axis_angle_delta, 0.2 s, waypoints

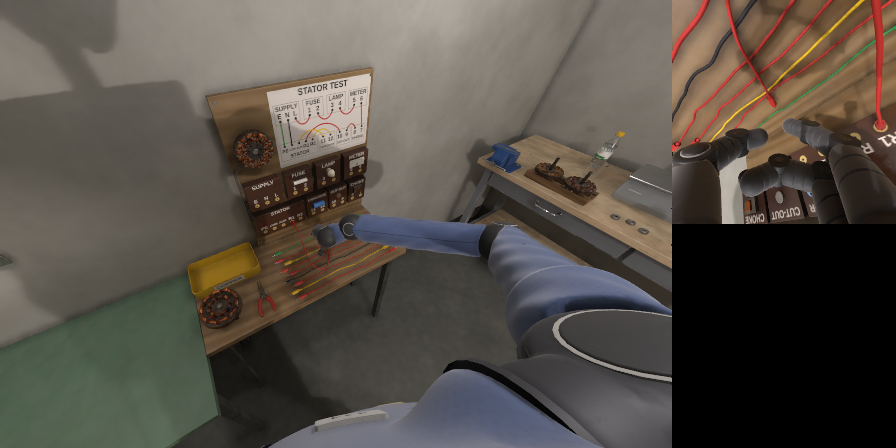R 854 -239 106, 69 -17 -70, 51 80 31, 1, tips 0 -32 170, 15 8 176, -15 -25 119. Base. Head -20 45. Camera 133 -35 930, 66 -23 -72, -34 -94 0

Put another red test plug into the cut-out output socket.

position: 2.5 -1.5 -2.7; rotation: -0.21 0.10 -0.97 4.1; gripper: 0.0; thumb: 0.0 -0.1 0.1; index: 0.0 0.0 0.0; middle: 0.0 0.0 0.1
base: 0.0 0.0 0.0
